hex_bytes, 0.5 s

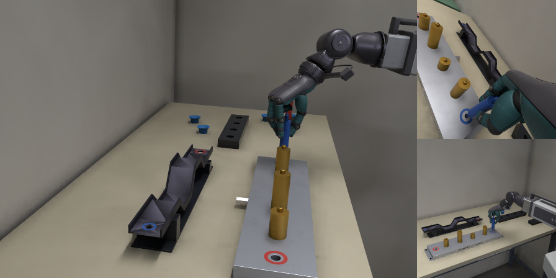R 190 289 946, -1 100 -1, -95 -2 -30, 12, tips 14 31 122, 24 60 122, 6 57 123, -8 29 65, -17 31 56. Base. Camera 1214, 1 32 95, 100 -4 0

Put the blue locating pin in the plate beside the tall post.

8027FE89A80680D7F3FFF800800800800800800800800800800800800800800800800800800
